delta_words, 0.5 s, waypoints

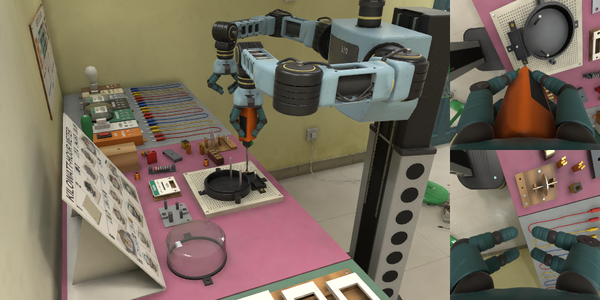R -3 440 1328, 0 100 0, -100 0 -10, 17, tips 19 -17 109, 19 17 110, -19 16 109, -19 -16 109. L 61 450 1025, -1 100 0, -100 -1 -2, 19, tips 19 18 130, 19 -18 130, -19 -17 130, -19 17 130. Base. Camera 612, -1 45 89, 100 1 0

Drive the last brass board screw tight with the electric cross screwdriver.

R right 0 tipaway 0 open 1t500501500i500499500m500500500r500500500 L left 1 down 4 tipaway 0 close 15t499475489i503543466m503542469r503457467 B500500500
